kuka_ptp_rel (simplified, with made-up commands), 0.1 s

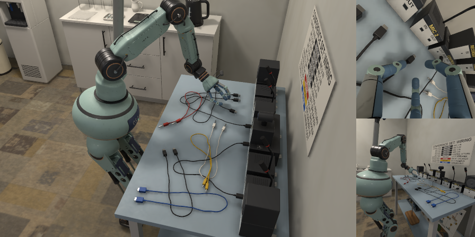R joints -42 46 113 73 -54 40, 495 234 66, 77 -28 -57, -3 -91 41, 46, tips 0 -31 146, 27 16 147, -26 15 146. Torso joints 286. Base. Camera 596 -1158 1027, -20 76 -62, 97 25 0

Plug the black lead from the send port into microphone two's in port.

PTP_REL {A1 0.95, A2 0.60, A3 -1.46, A4 0.06, A5 0.43, A6 -0.91}
GRIP(31.7)
SET_thumb({thumb_x 0.0, thumb_y 1.1, thumb_z 0.0})
SET_middle({middle_x 1.1, middle_y -0.5, middle_z 0.0})
